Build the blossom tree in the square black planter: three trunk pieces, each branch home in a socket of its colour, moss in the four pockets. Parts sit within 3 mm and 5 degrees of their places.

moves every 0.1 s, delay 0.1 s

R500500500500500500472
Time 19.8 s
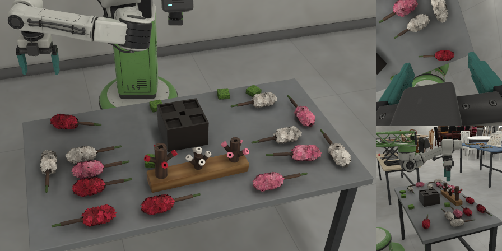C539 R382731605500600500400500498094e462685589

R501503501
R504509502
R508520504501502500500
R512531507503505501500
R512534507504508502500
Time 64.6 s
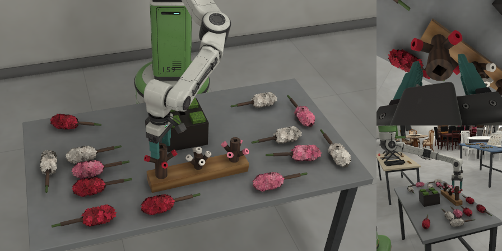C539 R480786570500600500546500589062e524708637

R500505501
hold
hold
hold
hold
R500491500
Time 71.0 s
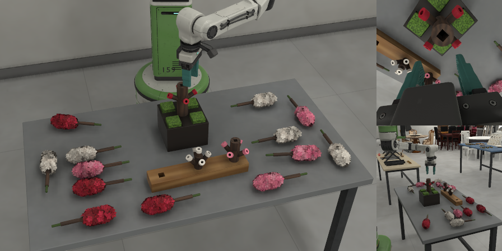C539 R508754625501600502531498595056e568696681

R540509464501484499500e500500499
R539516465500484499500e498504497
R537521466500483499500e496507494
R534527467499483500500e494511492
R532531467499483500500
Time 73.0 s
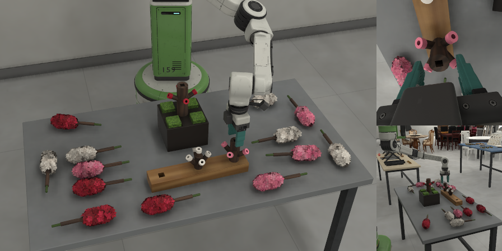C539 R544791590500600500469500595056e557712670

R500518500
R500514500500500500500
R500507500
hold
hold
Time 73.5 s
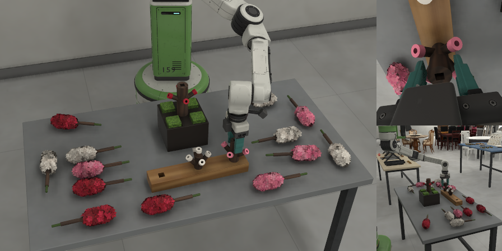C539 R544798590500600500469500595044e555716669

hold
hold
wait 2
R500491500
R500481500
R500472500
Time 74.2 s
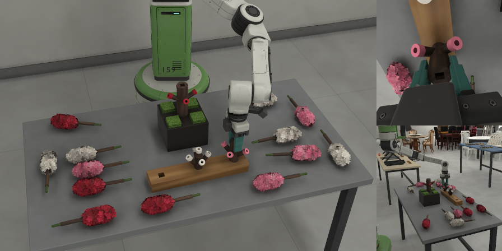C539 R544797591500600500469500595035e555716669

R500467501
R499459501
R498452501e511474502
R494448505e512471504
R490446510e512472506
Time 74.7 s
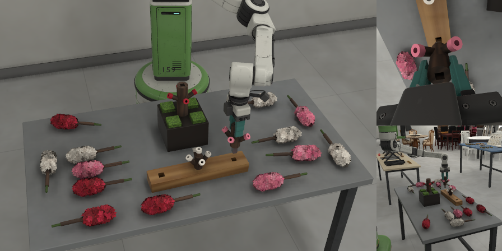C539 R544778591500600500469500595035e560707671

R483447516e512476510
R477451521e511478511
R471457526
R468461530
R465466533501501500500
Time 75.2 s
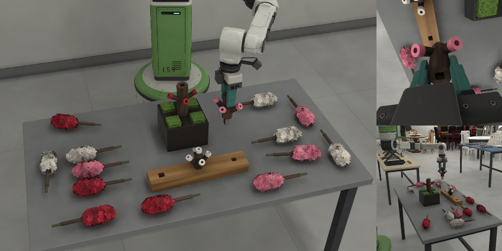C539 R534753599501600499469501595035e566694676

R463469535e504495507
R462472536500502501500e501500504
R462474537e501504504
R461479538
R460486538501501500500
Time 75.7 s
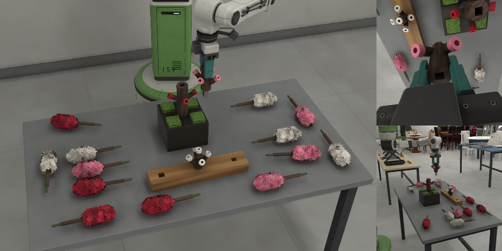C539 R515737618500600499472501596035e568692680

R462496536e498499493
R467504532e499496494
R477509522
R486510512
hold
